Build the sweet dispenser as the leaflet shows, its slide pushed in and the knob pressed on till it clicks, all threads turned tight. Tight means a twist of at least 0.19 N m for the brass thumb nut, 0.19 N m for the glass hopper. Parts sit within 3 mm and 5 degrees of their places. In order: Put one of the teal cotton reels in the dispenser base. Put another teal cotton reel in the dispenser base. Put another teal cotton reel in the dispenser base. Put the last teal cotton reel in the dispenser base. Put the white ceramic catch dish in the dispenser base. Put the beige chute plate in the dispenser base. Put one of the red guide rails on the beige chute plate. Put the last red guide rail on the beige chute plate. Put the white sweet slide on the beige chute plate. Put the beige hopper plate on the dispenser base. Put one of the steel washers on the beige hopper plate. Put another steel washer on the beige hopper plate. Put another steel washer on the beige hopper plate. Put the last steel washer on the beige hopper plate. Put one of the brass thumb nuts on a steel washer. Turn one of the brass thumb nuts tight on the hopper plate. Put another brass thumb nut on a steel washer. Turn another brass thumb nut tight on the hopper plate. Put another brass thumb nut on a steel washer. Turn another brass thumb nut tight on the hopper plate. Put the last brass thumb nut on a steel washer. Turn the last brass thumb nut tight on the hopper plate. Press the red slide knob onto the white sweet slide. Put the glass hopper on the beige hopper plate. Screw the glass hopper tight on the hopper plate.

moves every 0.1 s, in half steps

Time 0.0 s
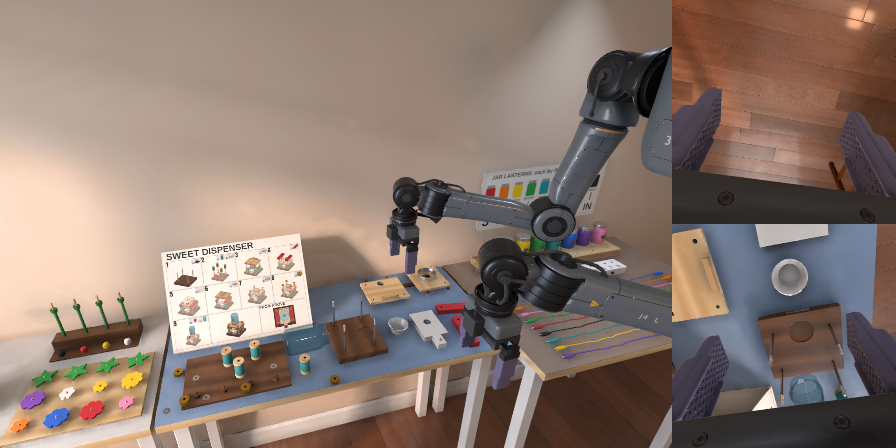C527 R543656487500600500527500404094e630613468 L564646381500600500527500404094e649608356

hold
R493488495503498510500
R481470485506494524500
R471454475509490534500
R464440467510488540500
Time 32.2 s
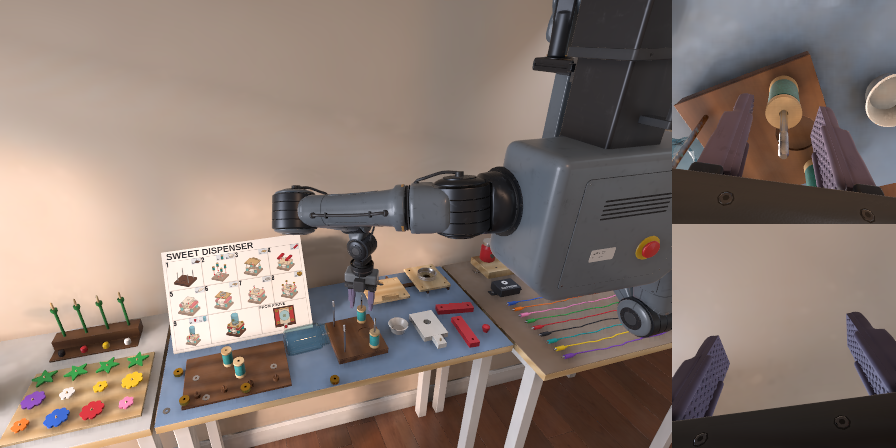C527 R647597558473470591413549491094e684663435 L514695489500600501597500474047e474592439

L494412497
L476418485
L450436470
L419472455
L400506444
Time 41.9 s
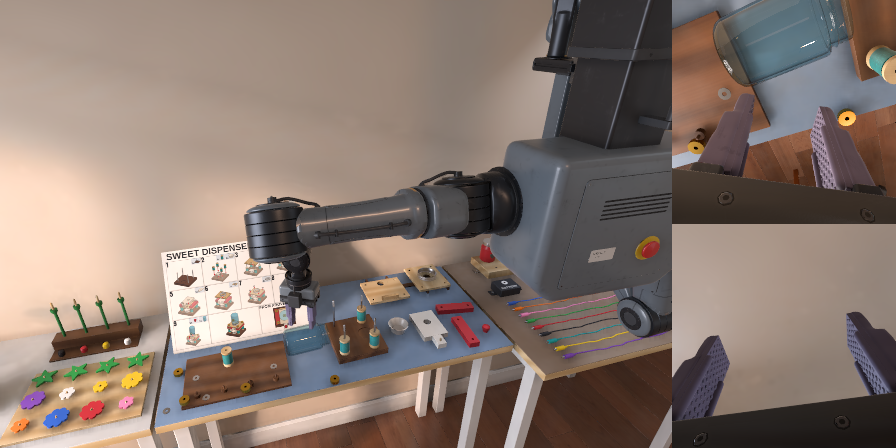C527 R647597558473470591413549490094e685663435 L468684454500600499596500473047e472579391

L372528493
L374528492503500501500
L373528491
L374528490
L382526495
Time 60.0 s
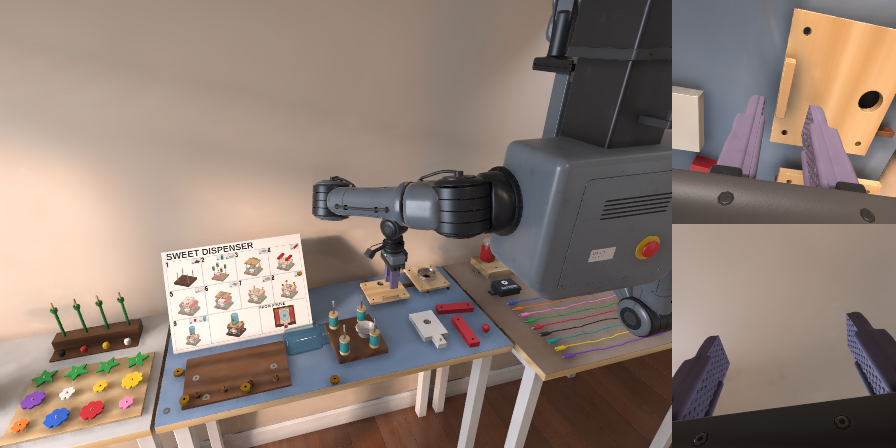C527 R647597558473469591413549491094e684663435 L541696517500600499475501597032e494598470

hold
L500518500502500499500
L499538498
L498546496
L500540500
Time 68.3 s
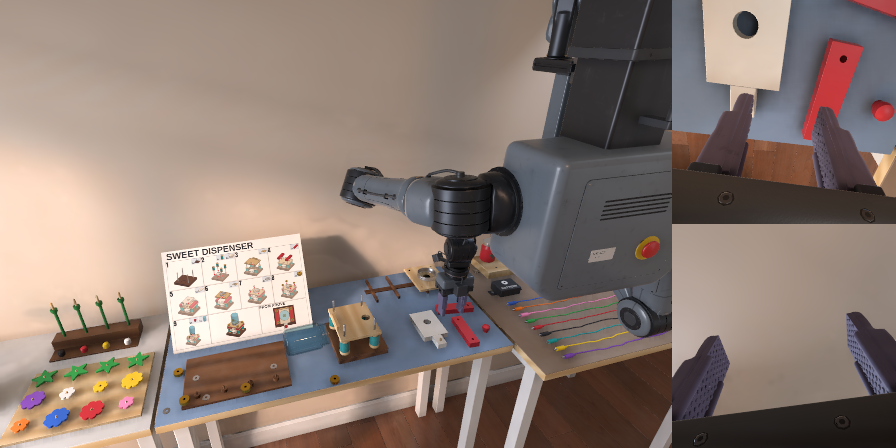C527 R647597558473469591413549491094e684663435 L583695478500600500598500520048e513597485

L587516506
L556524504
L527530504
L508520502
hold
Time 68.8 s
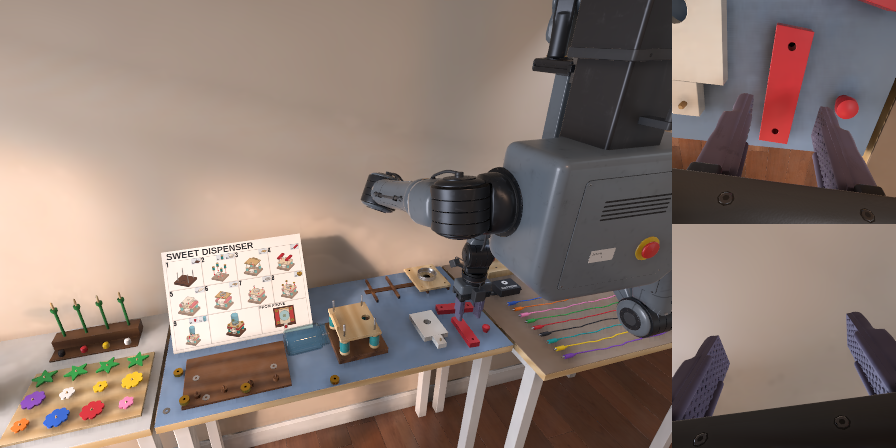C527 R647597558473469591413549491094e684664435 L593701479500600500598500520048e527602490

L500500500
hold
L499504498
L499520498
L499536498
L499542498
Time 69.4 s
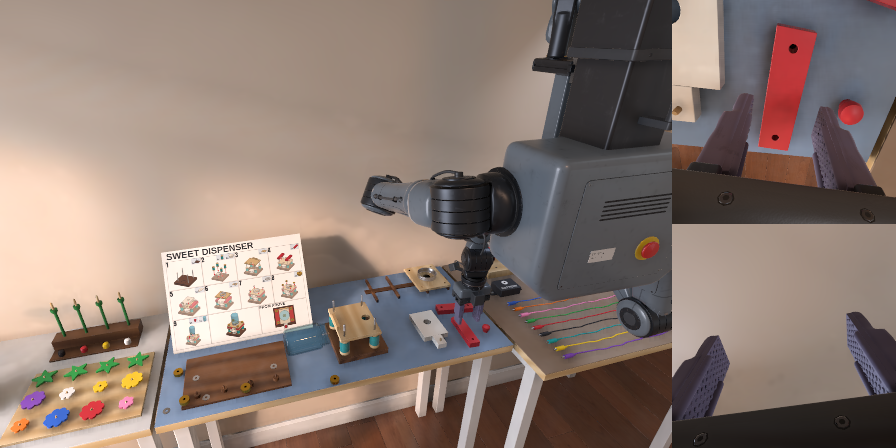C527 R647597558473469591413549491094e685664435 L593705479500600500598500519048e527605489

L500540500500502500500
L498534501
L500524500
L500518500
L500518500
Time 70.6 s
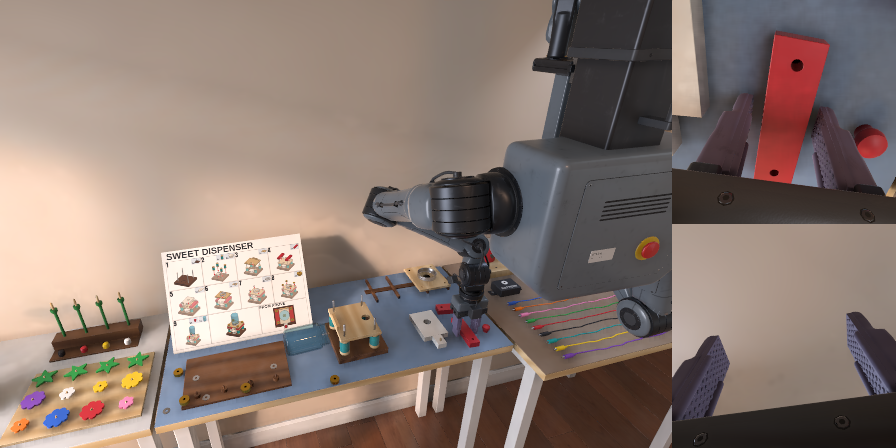C527 R647597558473469591413549491094e685664435 L593716479500600500598500519048e528611487

hold
hold
hold
hold
hold
L500474500
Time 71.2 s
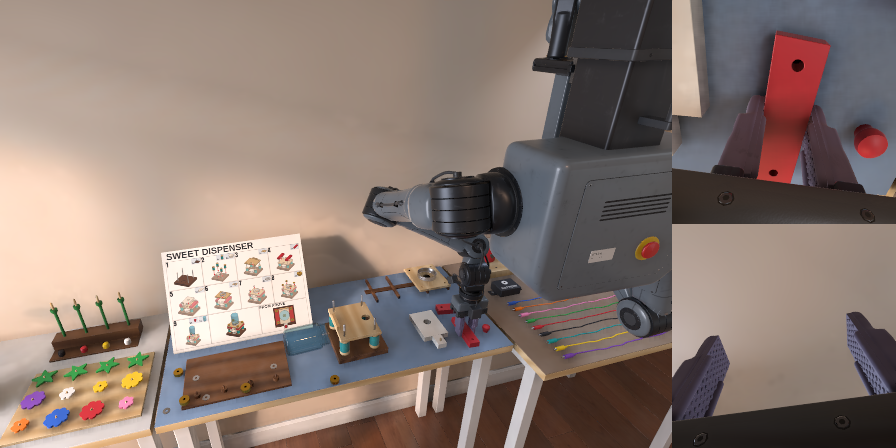C527 R647597558473469591413549491094e685664435 L593716479500600500598500519031e528611487

L497446499500498500500
L487434498500492500500e484458508
L475434495500484500500
L446446488498470501500
L417460481498454501500
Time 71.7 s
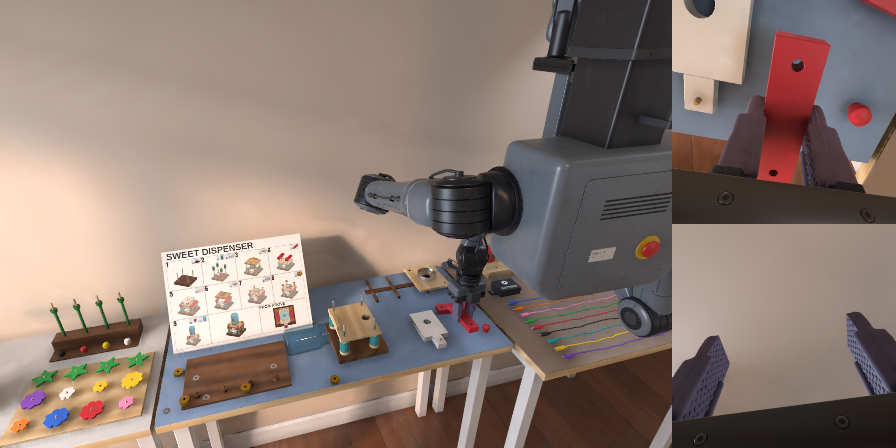C527 R647597558473469591413549491094e685663435 L587700477500600500595500531031e520602487

L396464474500440500500
L386460472500434500500
L381458473498432501500e383456413
L381460473498432501500e388450396
L381460473500432500500
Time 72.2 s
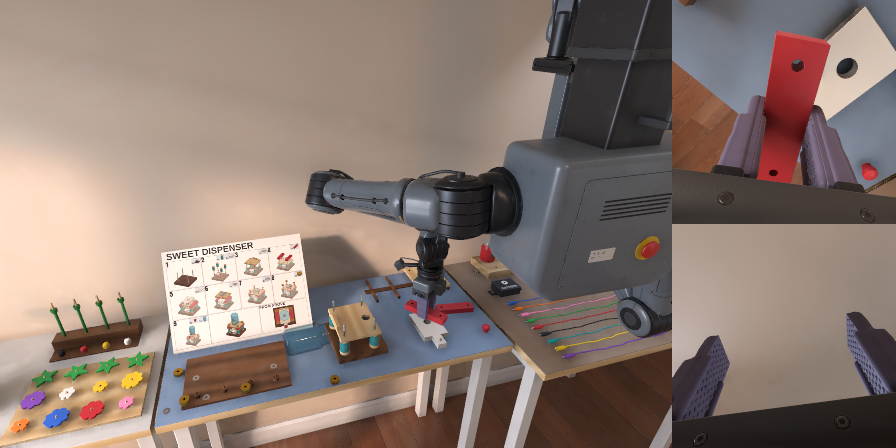C527 R647597558473470591413549490094e685663435 L556689470500600500559500581031e488592465

L380460471500430500500
L380460471498430501500
L381460473498432501500
L388462473498436501500
L398468475501440502500
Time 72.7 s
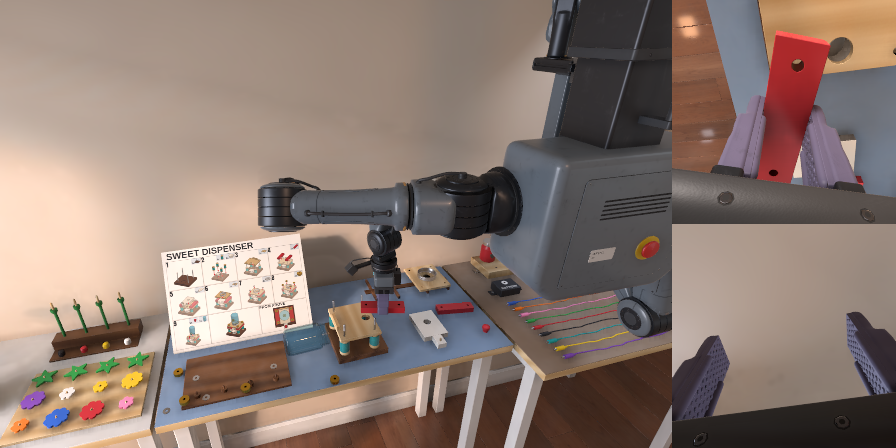C527 R647597558473470591413549490094e685663435 L524677462501600499498501600031e470583421

L423494482501454502500
L446522488498470501500
L472538494498486501500
L491540500
L500526500
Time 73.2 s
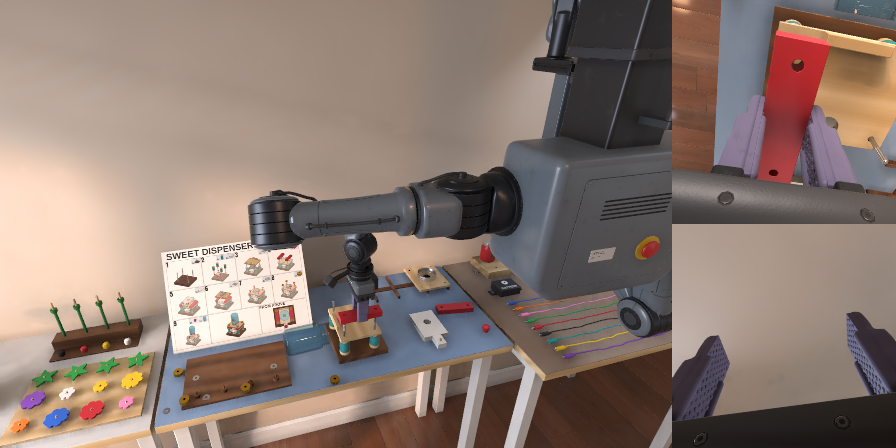C527 R647597558473470591413549491094e685663435 L511682459500600499473501596031e469583408

hold
hold
L500498500500498500500
hold
L500500500
hold
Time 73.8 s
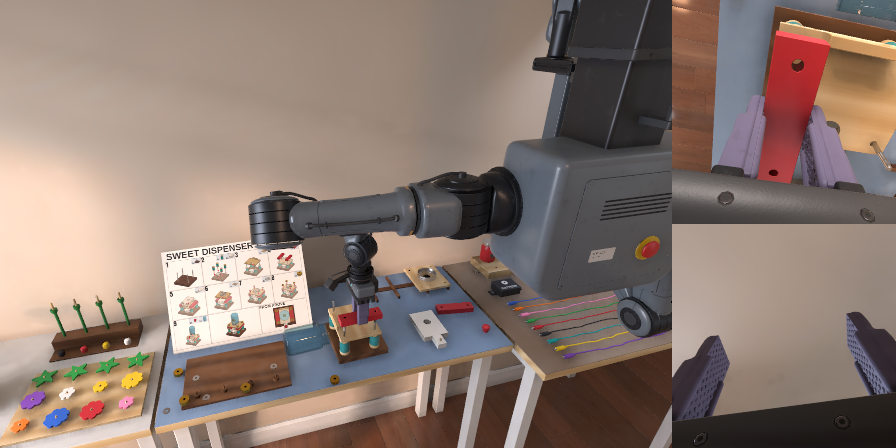C527 R647597558473469591413549491094e685663435 L511683459500600499472501596031e469583408

L498506501
L498512501502500499500
L500512500
L500510500
hold
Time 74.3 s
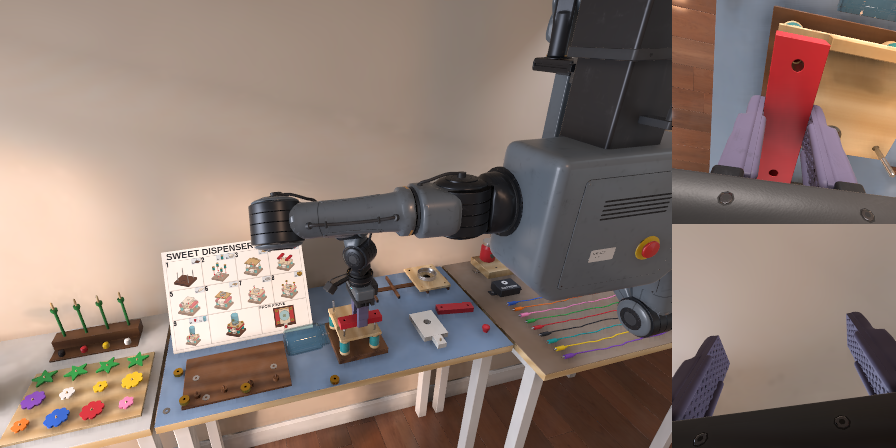C527 R647597558473470591413549491094e685663435 L511686459500600500472500596031e469584408

hold
L500500500
hold
L500502500
L500516500
L500532500
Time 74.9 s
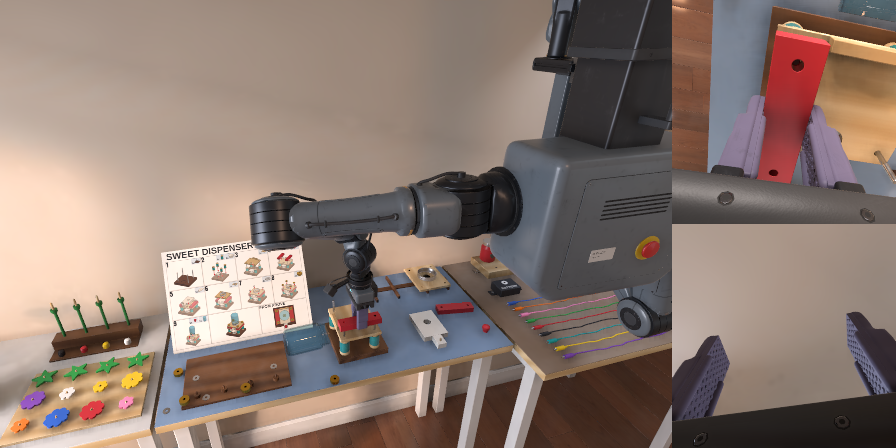C527 R647597558473469591413549491094e685663435 L511689459500600500472500596031e469584409

L500538500
L500534500
L500524500
L500512500500500500517
hold
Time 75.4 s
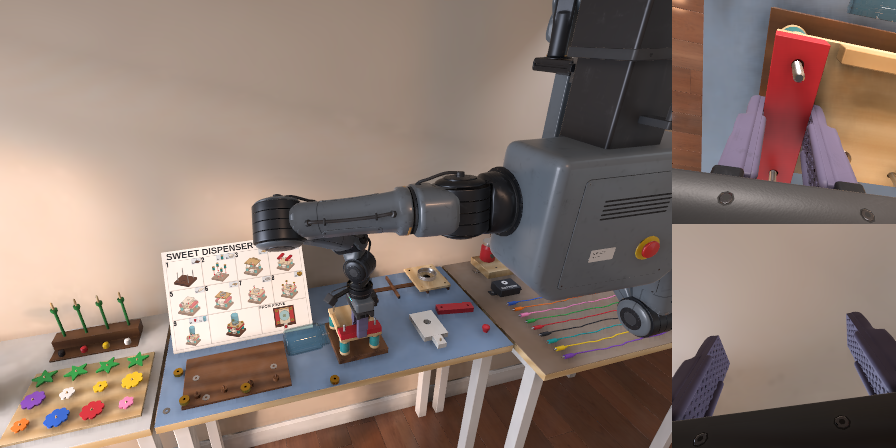C527 R647597558473469591413549491094e684663435 L511695459500600500472500596031e470586412

hold
hold
hold
hold
hold
hold
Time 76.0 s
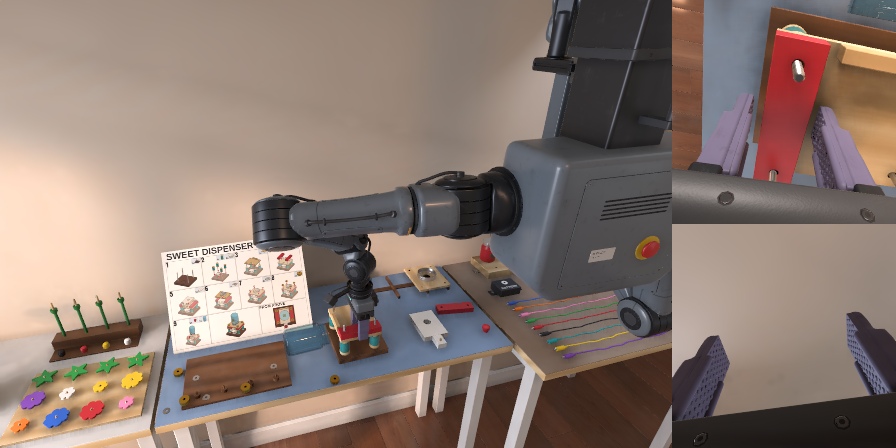C527 R647597558473469591413549491094e685663435 L511695459500600500472500596048e470586412

L500472500
L504444503
L524436515e500482516
L552446529500504500500e501488558
L581476550501506502500e507496616
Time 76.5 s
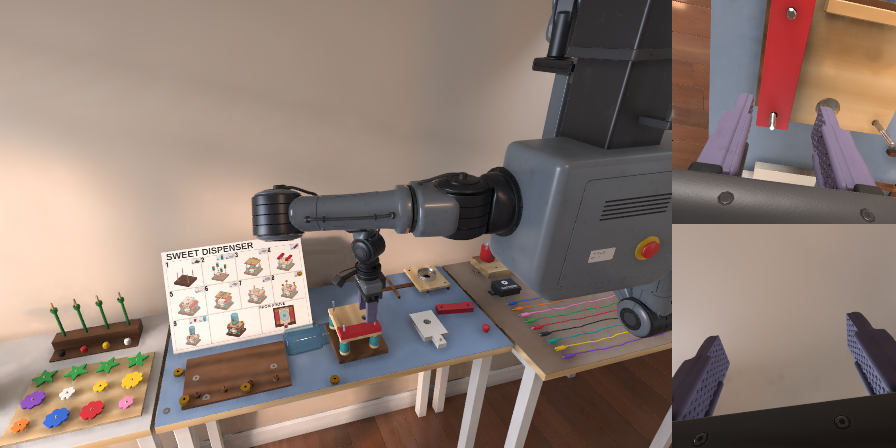C527 R647597558473469591413549491094e685663435 L519682464500600500474500596048e469583415

L603508558498506501500
L613522564498508501500
L617524567500508500500
L619524566501508497500
L619524566499508498500e593526632
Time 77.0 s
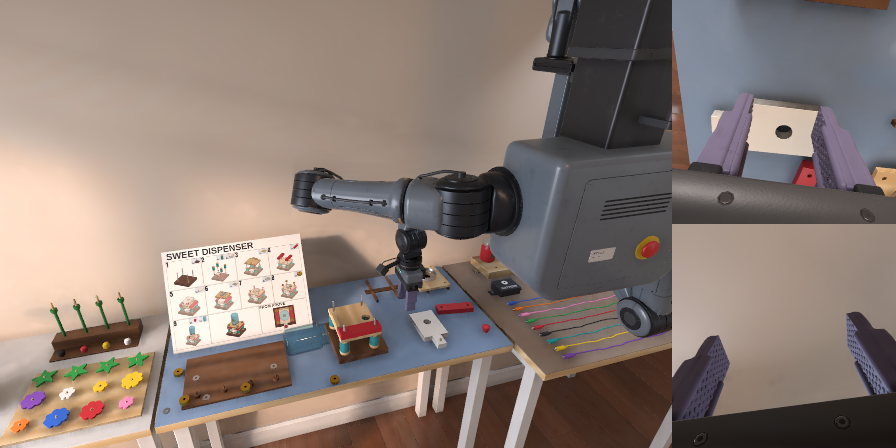C527 R647597558473469591413549491094e684663435 L550688482500600500481500598048e483589459

L617522567500508500500e604524619
L618522569502508499500e608520601
L617522567502508499500
L614522566500508500500
L605520557500508500500
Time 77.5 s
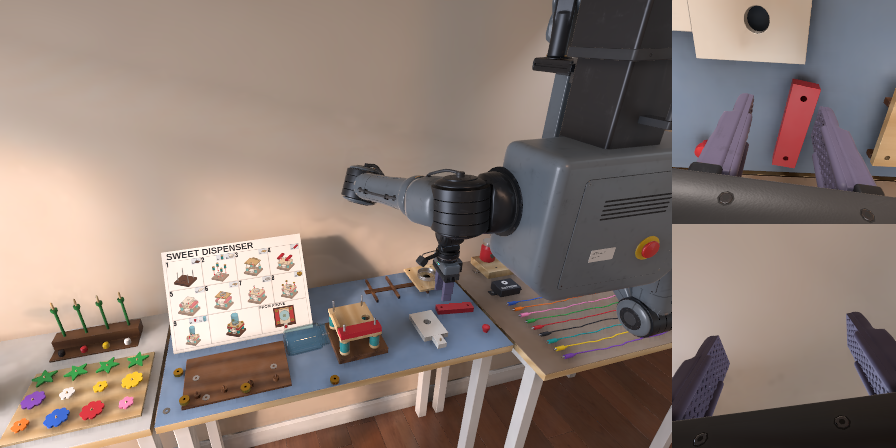C527 R647597558473469591413549491094e684663435 L582695500500600499488501599048e514595486

L587518549
L555526532502504499500
L527530517
L508520507
L503508501
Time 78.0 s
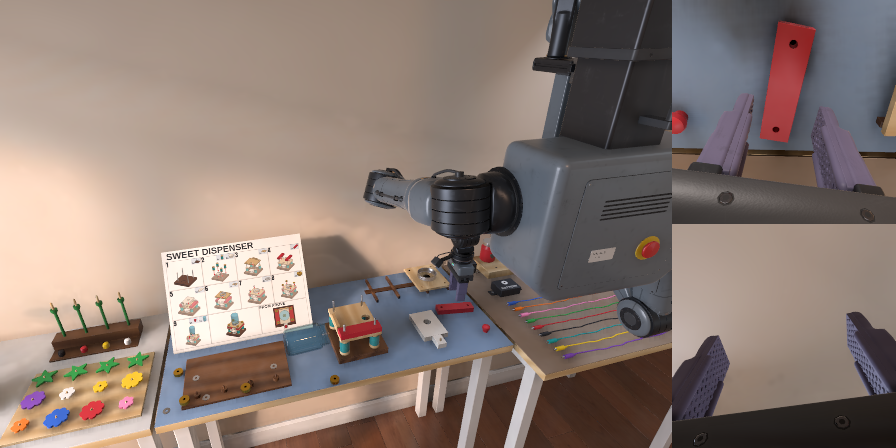C527 R647597558473469591413549491094e684663435 L593700507500600500490500600048e528600491

hold
hold
L497518499
L497538499
L499544498500502500500
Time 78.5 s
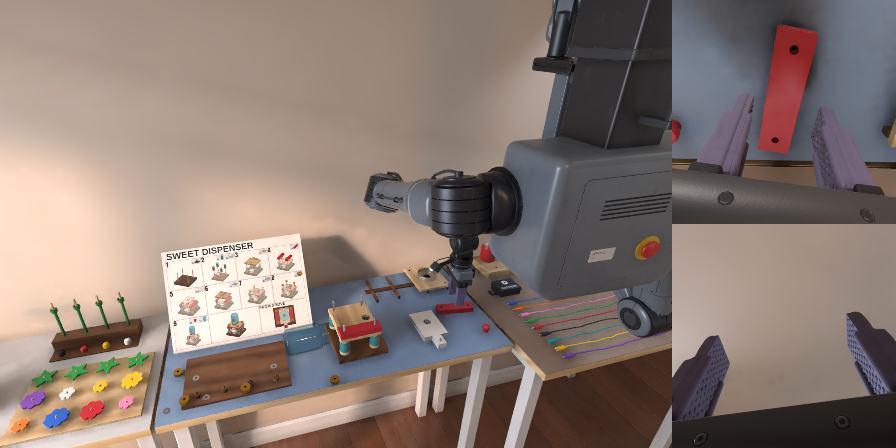C527 R647597558473469591413549491094e685663435 L593706506500600500491500600048e529603490

L499542498e508514498
L498532501e508512498
L500522500e505512497
L502520499
L500518500
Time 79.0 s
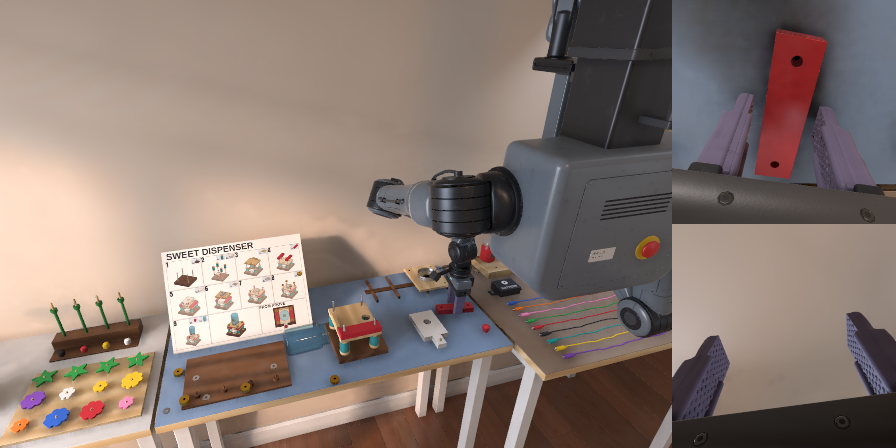C527 R647597558473469591413549491094e685663435 L593714506500600500491500600048e531607490

L500514500
L500510500
hold
hold
L500500500500500500473
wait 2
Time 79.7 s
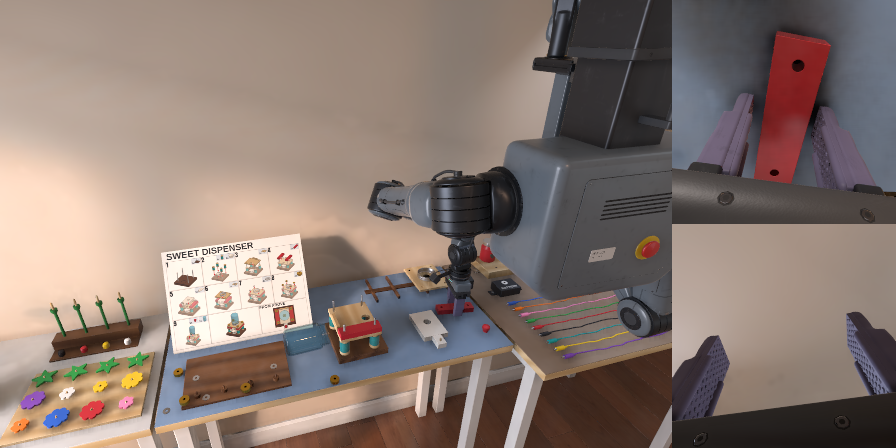C527 R647597558473469591413549491094e685663435 L592715506500600500491500600048e532608489

hold
hold
hold
hold
hold
L500472500
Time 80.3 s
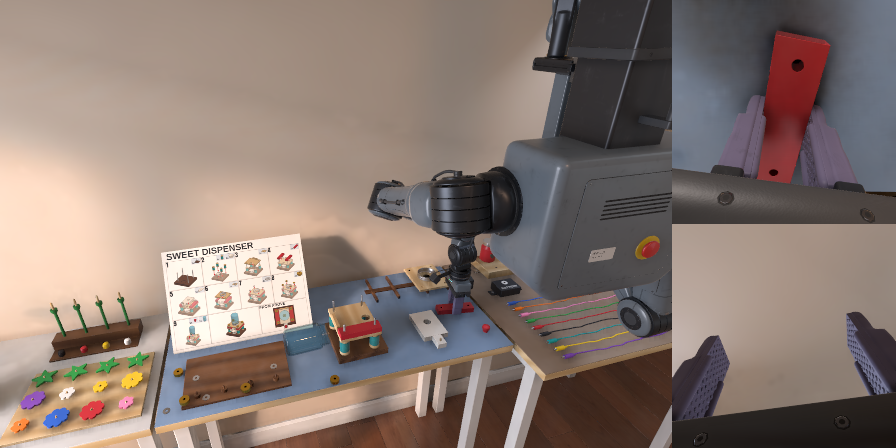C527 R647597558473469591413549491094e685663435 L592715506500600500491500600031e532608489

L498444501
L484432500
L467434493500498500500
L435446485498496501500e433458486
L407458479498494501500e412460470
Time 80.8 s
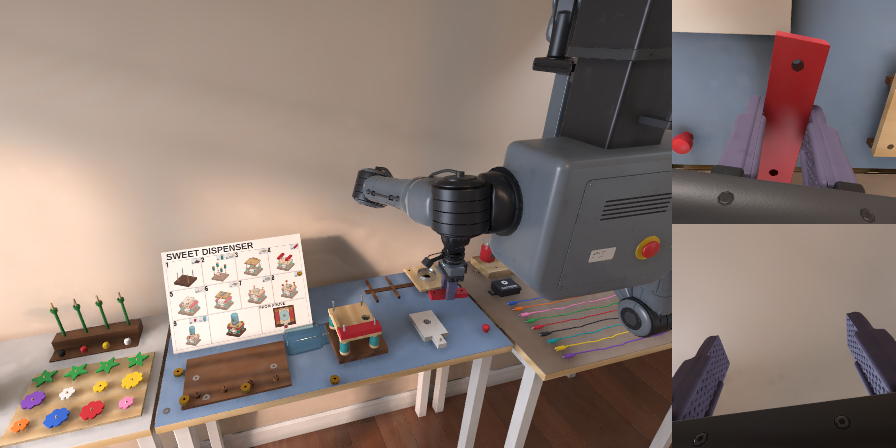C527 R647597558473470591413549490094e685663435 L582698504500600500489500599031e521598489

L385462475500492500500e394464450
L377462473500492500500e388462435
L374462472497492499500e393462423
L374462472497492499500e402460414
L374460472500492500500
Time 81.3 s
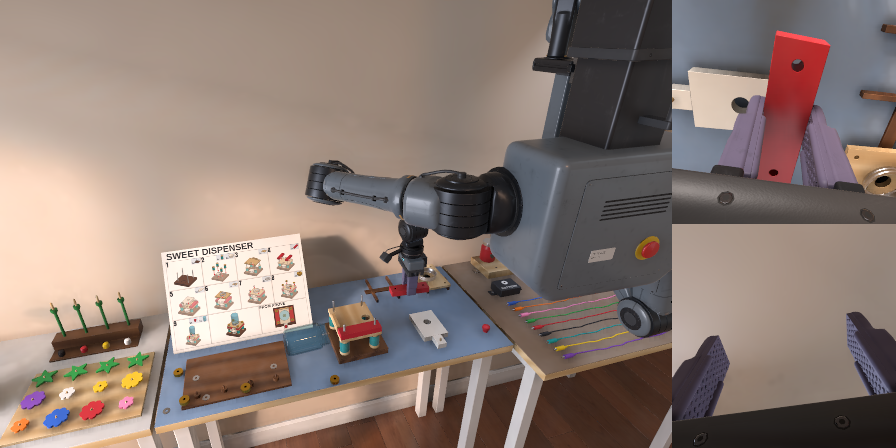C527 R647597558473470591413549490094e685663435 L548687496501600500482500598031e491588470

L374460472500492500500
L374460472498492501500
L377460473498492501500
L379462473501492502500
L387468474501492502500e465482401
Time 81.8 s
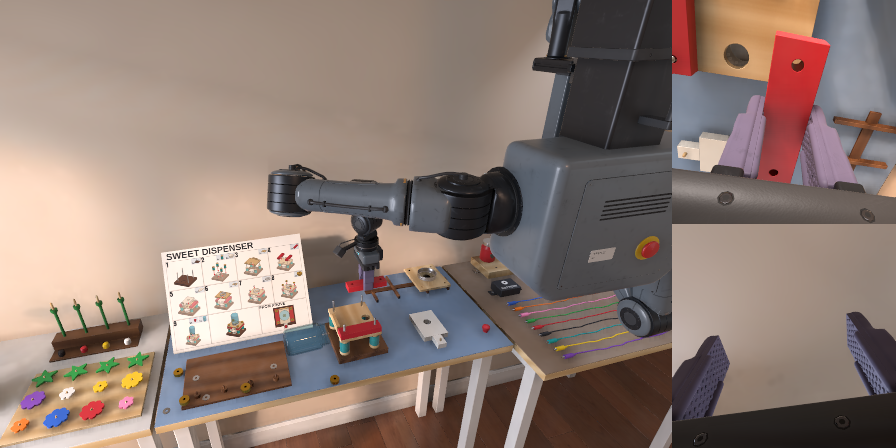C527 R647597558473470591413549490094e685663435 L514676489500600500474500597031e473581438

L413492481500494500500e481488431
L442518488e492502464
L472538494
L490542498
L497528499
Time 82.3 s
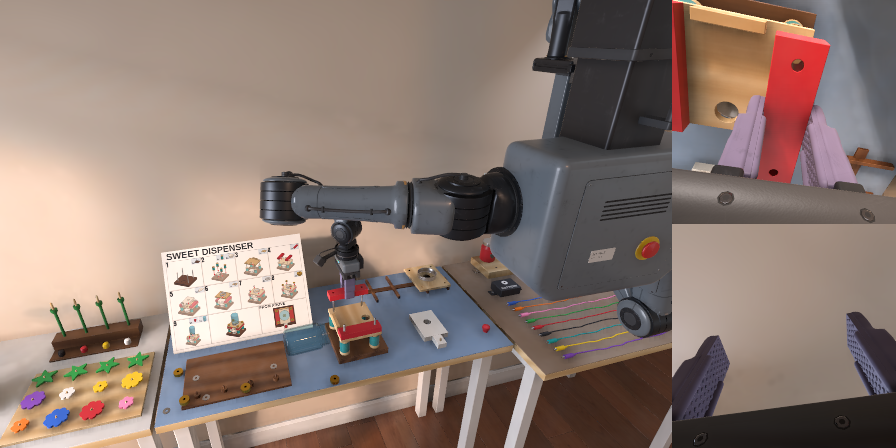C527 R647597558473470591413549491094e685663435 L503683486500600500472500596031e471581429

L500508500500498500500
L500500500
hold
hold
L502506499501500502500
L502510499
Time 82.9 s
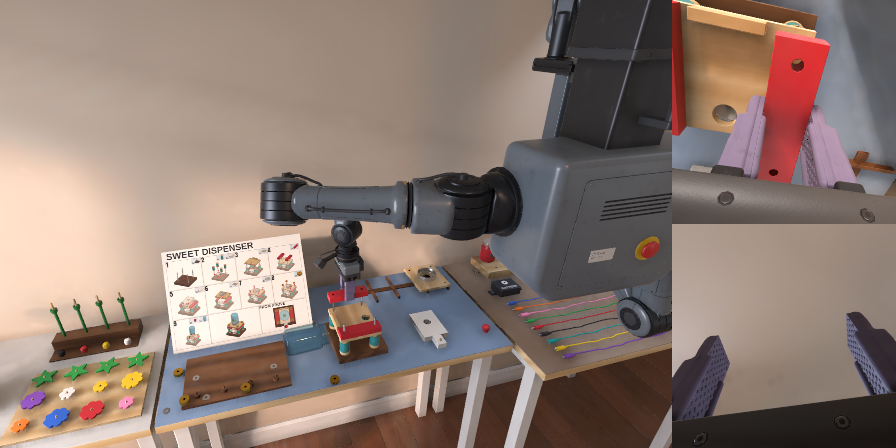C527 R647597558473469591413549491094e685663435 L503684486500600500471500596031e471582429

L500512500
L500510500
L500506500
hold
hold
hold
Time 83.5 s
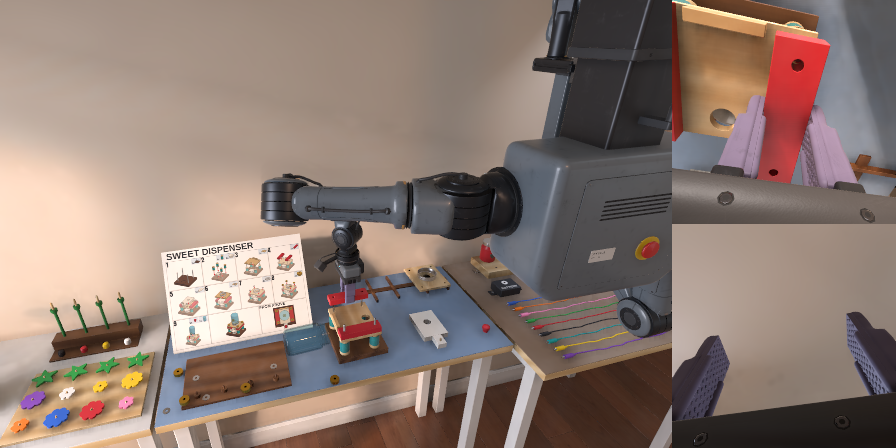C527 R647597558473469591413549491094e685663435 L503686486500600500471500596031e471582430

L500516500
L500532500
L500538500
L500536500
L500526500
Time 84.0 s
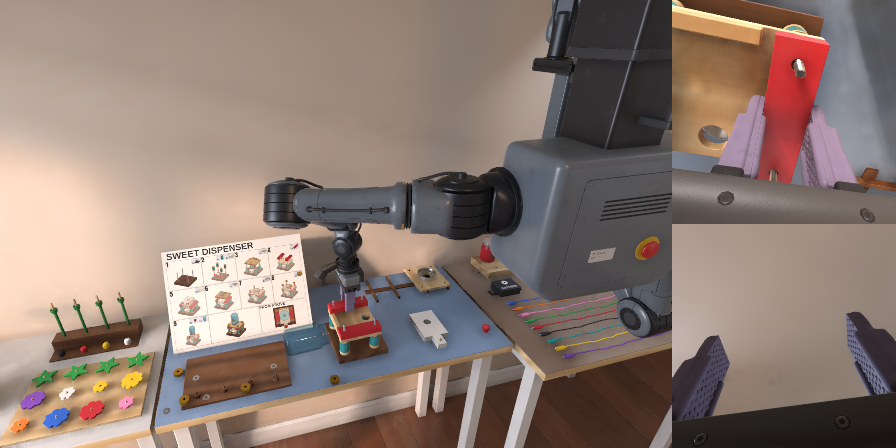C527 R647597558473469591413549491094e684663435 L503694486500600500471500596031e472585432

L500512500500500500517
hold
hold
hold
hold
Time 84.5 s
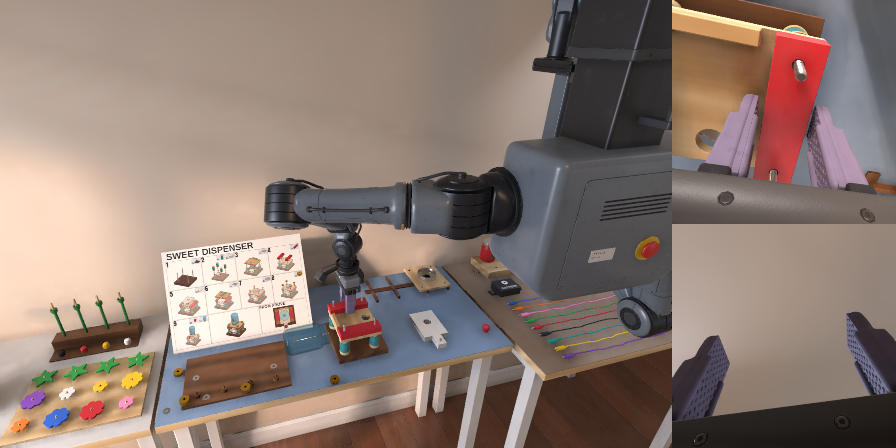C527 R647597558473469591413549491094e684663435 L503695486500600500471500596047e472586433

hold
hold
hold
L500474500
L504446498500502500500
L514430497500510500500
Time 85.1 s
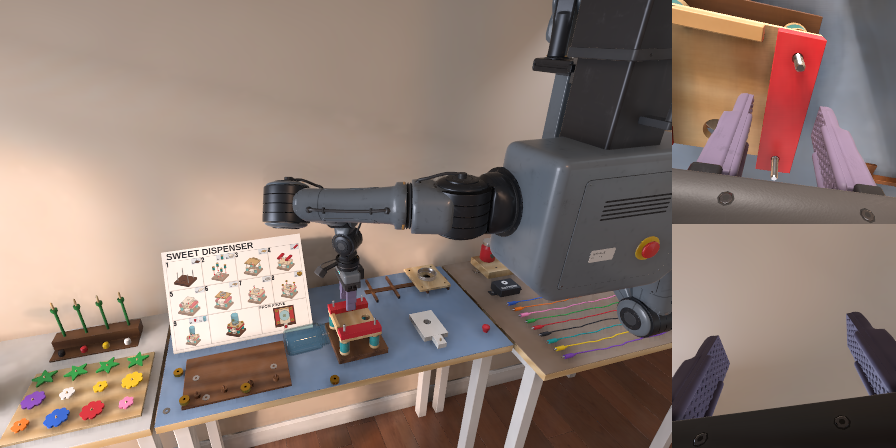C527 R647597558473469591413549491094e685663435 L504689486500600500472500596048e471584431

L532430492500522500500
L564462484500544500500e505486518
L592500476498562501497e512498548
L608526472498572501500e515508567
L609534471499574498500e524516575
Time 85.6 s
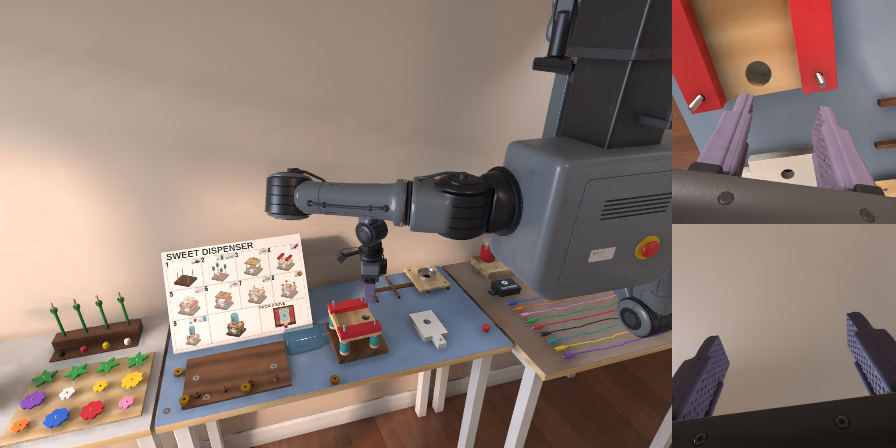C527 R647597558473470591413549491094e684663435 L523683481499600500517500599048e473582438

L607534470499572498500
L607534470500572500500
L609536471500572500500
L609536471499572498500
L606534473499572498500e582538595
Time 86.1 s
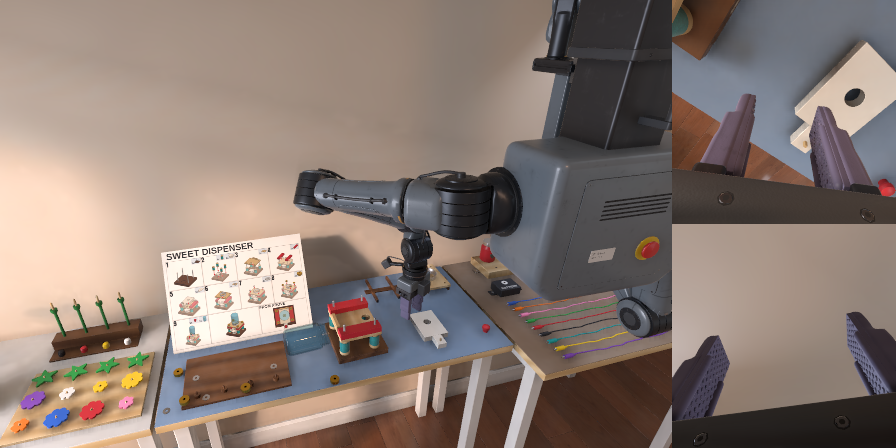C527 R647597558473469591413549491094e684664435 L552693473500600500576500564045e487591464

L600532474500568500500e591536590
L579526478500554500500
L557518483500538500500
L527508490500518500500
hold
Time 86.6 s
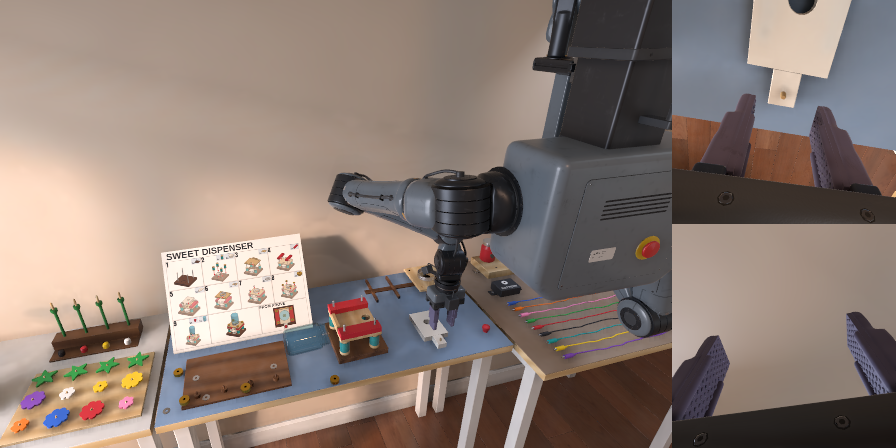C527 R647597558473469591413549491094e684663435 L571699468499600500597501525045e505599480

L498500501499500498500
hold
hold
L500518500
L500538500
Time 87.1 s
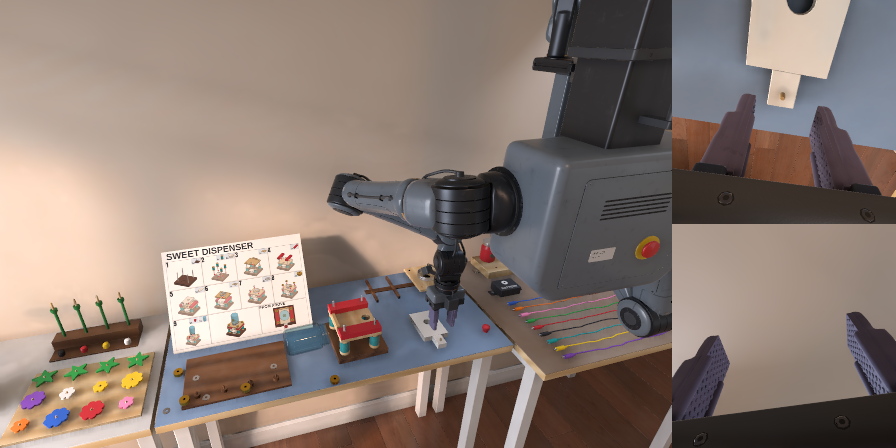C527 R647597558473469591413549491094e685663435 L571700468500600500597500525045e505600479

L500544500
L500540500502502499500
L498532501
L499524498
L500518500
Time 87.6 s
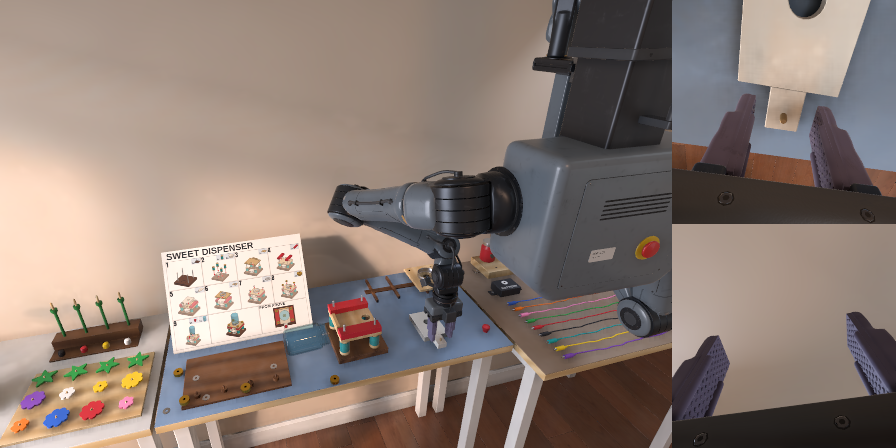C527 R647597558473469591413549491094e685663435 L571710468500600500597500524045e505606477

L501518502
L500518500
L499518498
L500514500
L500510500
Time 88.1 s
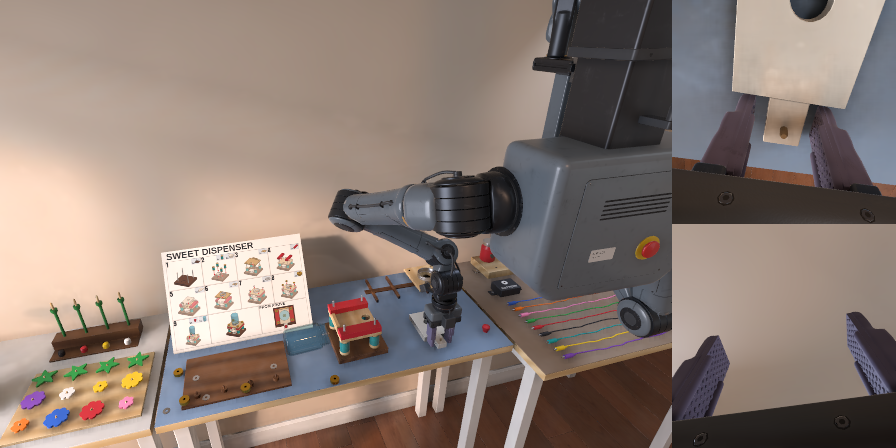C527 R647597558473469591413549491094e685663435 L571715468500600500597500525045e506609476

hold
L500502500
L500500500500500500472
hold
hold
hold
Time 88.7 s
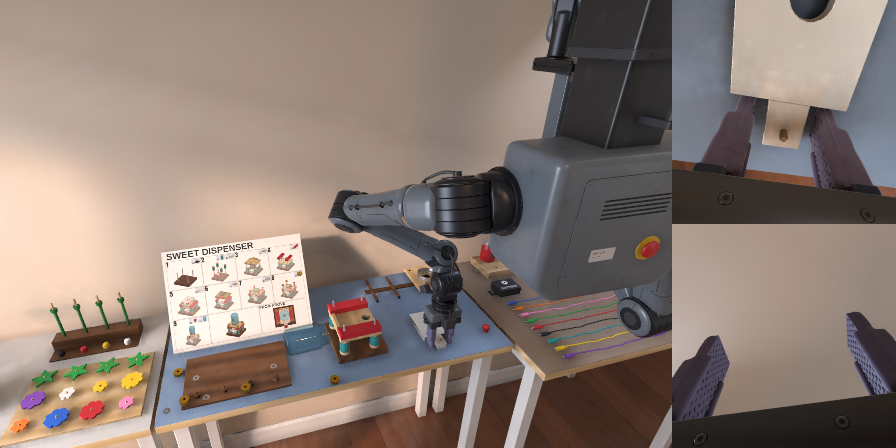C527 R647597558473469591413549491094e685663435 L571715468500600500597500525041e506609476

hold
hold
hold
hold
L501474502e500482509
L498448501500498500500e500464513
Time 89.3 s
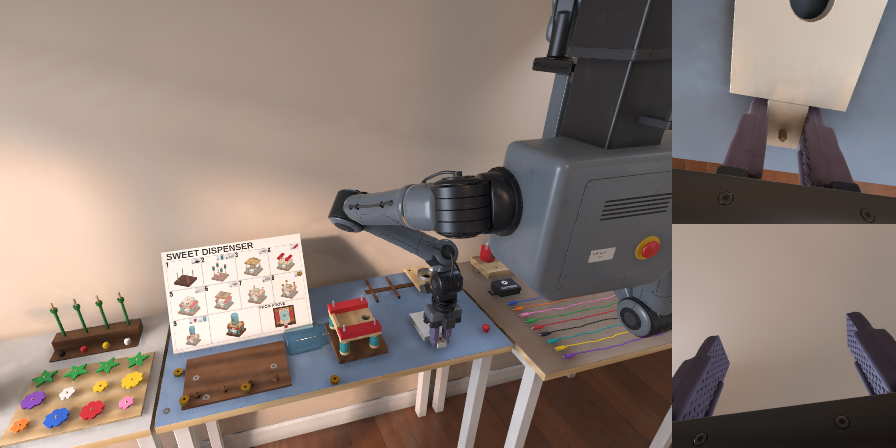C527 R647597558473470591413549491094e685663435 L571713468500600500597500525027e505608476

L490432503501490502500e489458508
L480430506501480502500e479456500
L464438508499462503500
L448448514500446504500
L438454515500436504500
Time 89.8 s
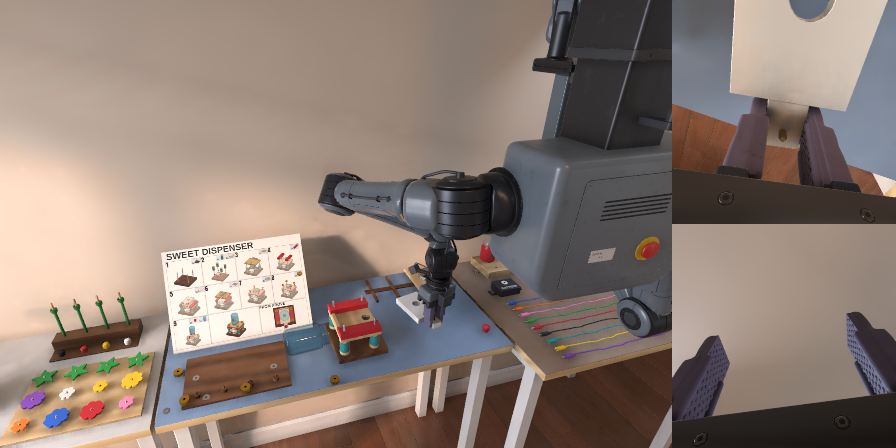C527 R647597558473469591413549490094e685664435 L563696470498600500586501551027e498596474

L433454515500430504500
L432452516500426504500
L432452518500426504500e453454450
L432452516498428505500e459446454
L433452515498428505500e465444455
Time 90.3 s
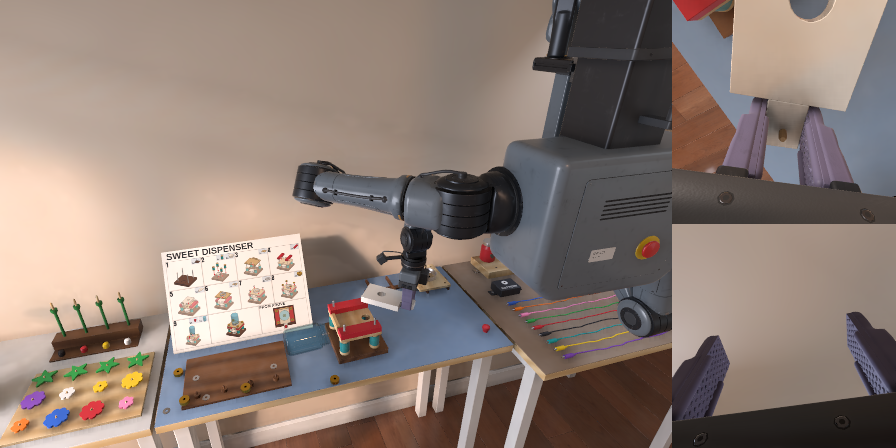C527 R647597558473469591413549490094e685663435 L545683475495600498534504594027e484584460

L433456515497428504500e469454451
L435462514497432504500
L447488510496442502500
L460516510496456502500
L478538505499474503500
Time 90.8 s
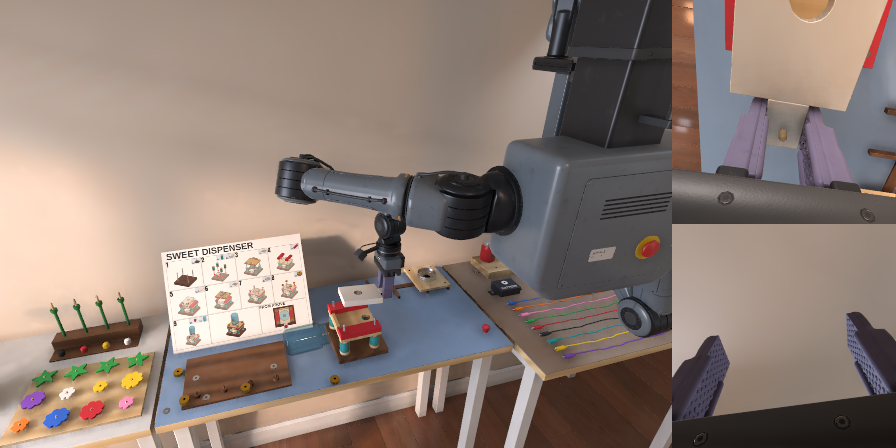C527 R647597558473470591413549490094e685663435 L529678478496600492476507597027e477578448

L490548503501490502500
L498550501
L500544500
L500526500
hold
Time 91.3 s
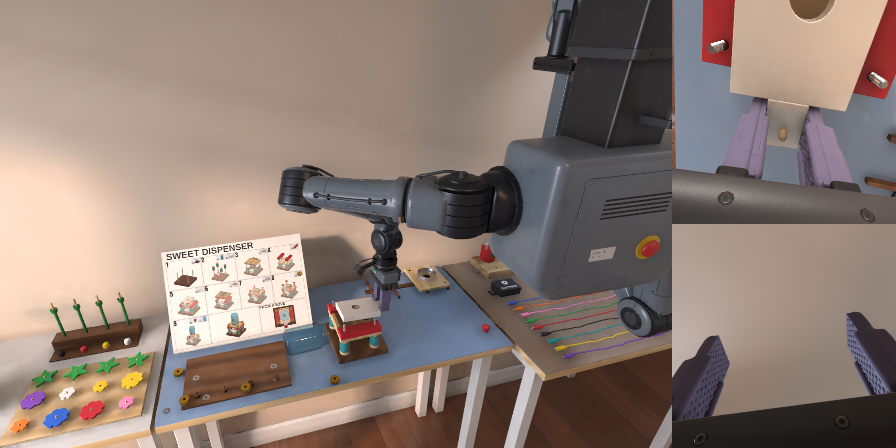C527 R647597558473469591413549491094e684663435 L528689478496600492472507596027e478584449

hold
hold
L498504501
L496508502
L498508501499500498500
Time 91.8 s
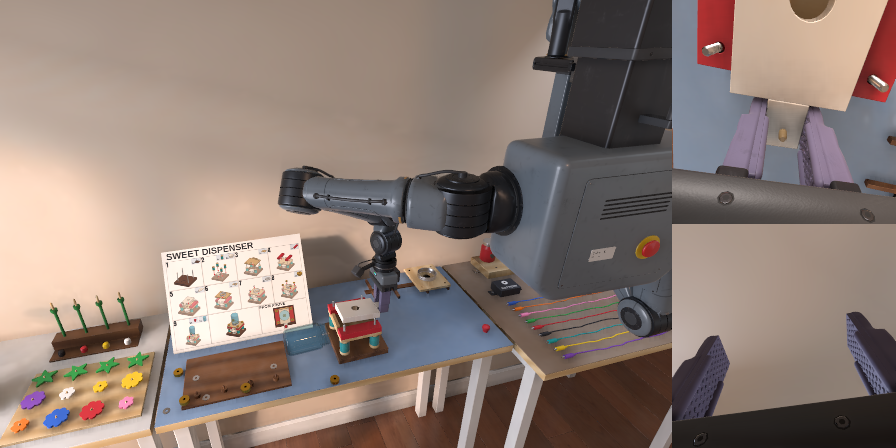C527 R647597558473469591413549491094e685663435 L528690478496600492472507596027e478584449

L500506500
L499504503
L498502505
L498500505503500501500
L499502503505502502500e501494502
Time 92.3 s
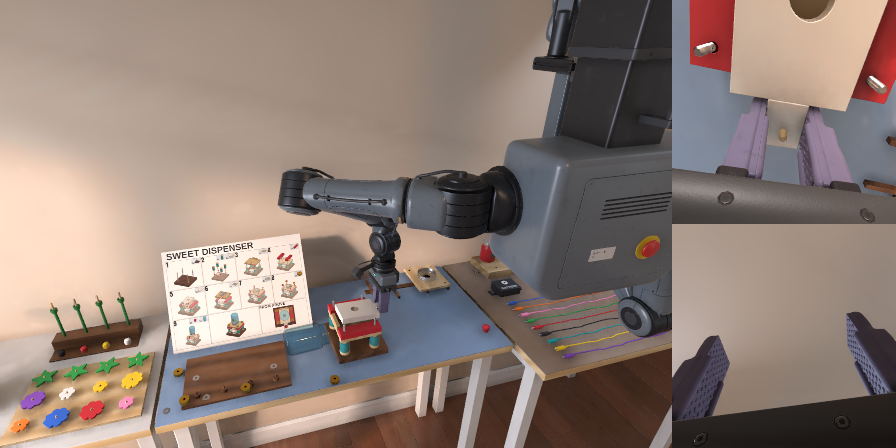C527 R647597558473469591413549491094e685663435 L527691479496600493472506596027e478585449

L500504500509502504500
L500502500509500504500
L500502500505500502500
L500502500503500501500
L500500500
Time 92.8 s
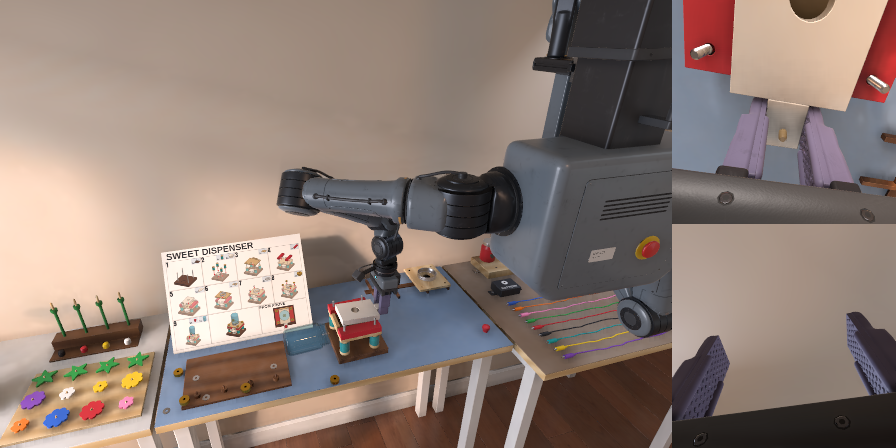C527 R647597558473469591413549491094e685663435 L528692479494600498472500596027e477585448

hold
hold
L500506500
L499514498501500497500
L499514498502500495500
L497508499502500492500
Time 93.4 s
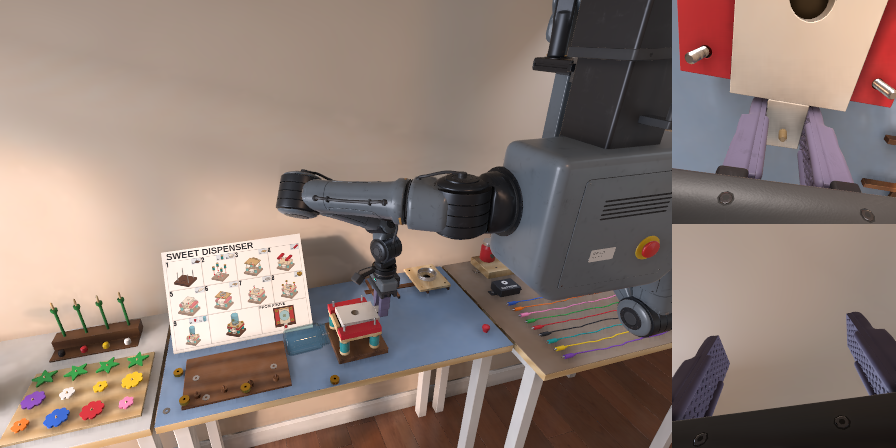C527 R647597558473469591413549491094e685663435 L528694479496600499472500596027e477586447

L497506499502500492500
L497504499502500495500
L496502500
L495500498499500498519
hold
